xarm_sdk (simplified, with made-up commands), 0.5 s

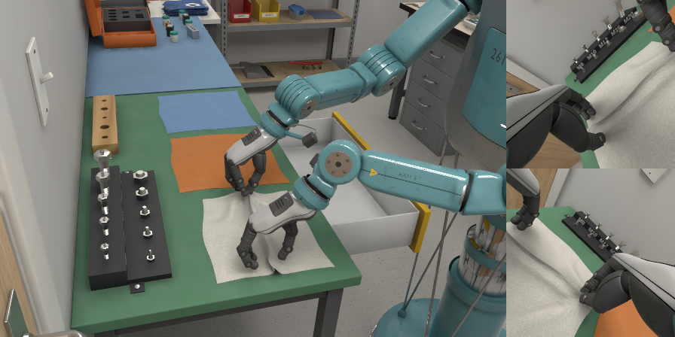R 610 -99 859, 1 0 -100, 100 1 1, 0, tips 15 36 124, 21 47 124, 6 45 125. L 610 89 843, 0 0 -100, -100 -1 0, 38, tips 15 -21 124, 21 -73 125, 4 -75 125. Base. Camera 815 699 1430, -23 -82 -53, -97 25 4
right.set_servo_cartesian([610.1, -98.9, 859.4, 179.5, -0.2, 90.7])
right.set_gripper_position(0)
right.move_thumb(15.1, 35.7, 123.7)
right.move_index(20.9, 46.8, 124.5)
right.move_middle(5.8, 45.4, 124.6)
left.set_servo_cartesian([609.5, 89.1, 842.9, -180.0, -0.1, -89.4])
left.set_gripper_position(333)
left.move_thumb(15.1, -21.3, 123.6)
left.move_index(21.3, -72.9, 124.7)
left.move_middle(3.9, -75.0, 125.0)
base.move(0.0, 0.0, 0.0)

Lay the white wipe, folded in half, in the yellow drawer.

right.set_servo_cartesian([610.1, -98.9, 859.4, 179.5, -0.2, 90.8])
right.move_thumb(19.1, 66.5, 109.7)
right.move_index(18.4, 26.8, 113.8)
right.move_middle(4.7, 36.0, 119.5)
left.set_servo_cartesian([609.6, 88.7, 837.6, -179.9, -0.1, -89.4])
left.set_gripper_position(178)
left.move_thumb(16.7, -36.0, 121.7)
left.move_index(20.3, -62.4, 123.7)
left.move_middle(4.0, -68.6, 124.6)
